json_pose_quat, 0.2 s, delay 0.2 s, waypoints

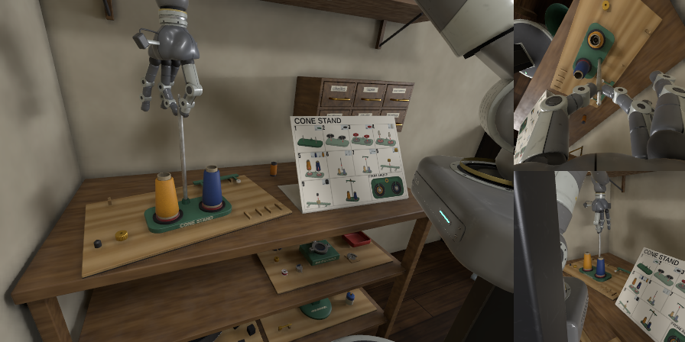R 703 -101 1077, 0 0 -100, 96 -27 0, 6, tips 0 -16 176, 30 94 176, 0 13 177, -30 95 176. Base. Camera 347 447 1170, 24 -89 -38, -96 -28 5
{"arm": {"position": [0.703, -0.101, 1.077], "rotation": [0.002, -0.797, -0.604, 0.001], "gripper": 0.006, "thumb": [0.000, -0.016, 0.176], "index": [0.030, 0.094, 0.176], "middle": [0.000, 0.013, 0.177], "ring": [-0.030, 0.095, 0.176]}, "base": [0.000, 0.000, 0.000]}

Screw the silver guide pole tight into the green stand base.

{"arm": {"rotation": [-0.002, -0.974, -0.226, 0.000], "gripper": 0.000, "thumb": [0.000, -0.002, 0.170], "index": [0.030, 0.095, 0.176], "middle": [0.000, -0.005, 0.169], "ring": [-0.030, 0.094, 0.176]}}
